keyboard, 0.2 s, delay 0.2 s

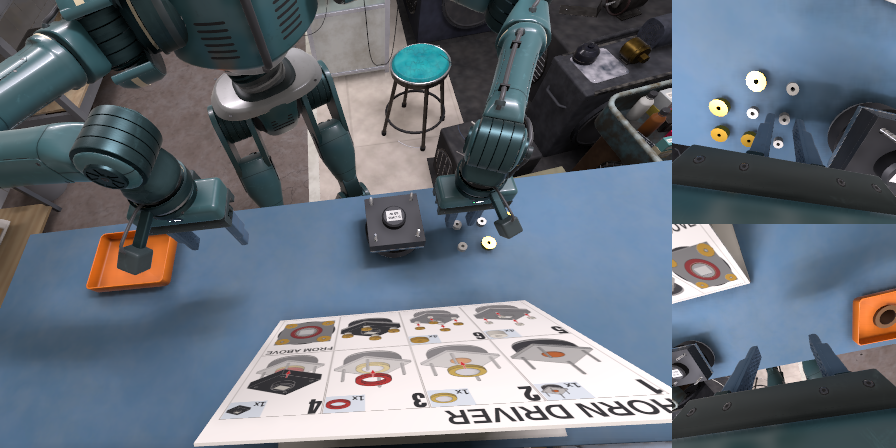R -235 423 200, -1 100 -1, -100 -1 -6, 68. L 158 557 275, 0 100 0, -100 0 -6, 27. Base. Camera 587, -12 89 45, 99 13 0

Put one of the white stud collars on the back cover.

L> f4
